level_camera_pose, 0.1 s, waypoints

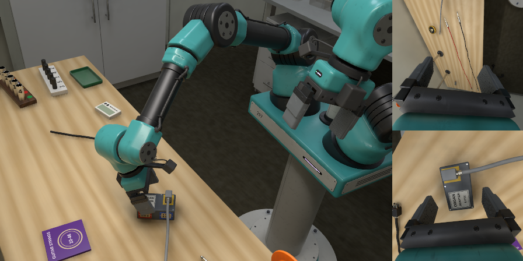R -73 770 688, 39 92 0, -1 0 -100, 94. L 238 393 534, -28 95 -15, 93 31 19, 94. Camera 836, 4 62 78, 100 -7 0
R482692422539592500499500400094 L559598384472595485593531519094

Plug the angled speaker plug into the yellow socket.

R484675434539592500499500400094
